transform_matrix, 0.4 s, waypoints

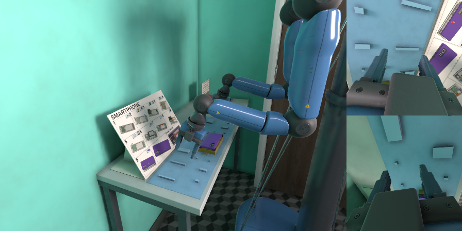R 427 -204 870, 34 1 -94, -94 7 -34, 60. L 457 244 871, 34 1 -94, 94 -7 34, 65. Base. Camera 210 917 1309, 37 -85 -36, -92 -38 -5
right matrix: -0.058 -0.939 0.339 0.427 -0.998 0.066 0.012 -0.204 -0.034 -0.337 -0.941 0.870; gripper: 0.060
left matrix: 0.064 0.938 0.340 0.457 0.997 -0.071 0.006 0.244 0.030 0.338 -0.941 0.871; gripper: 0.065
base: 0.000 0.000 0.000

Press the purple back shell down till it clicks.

done
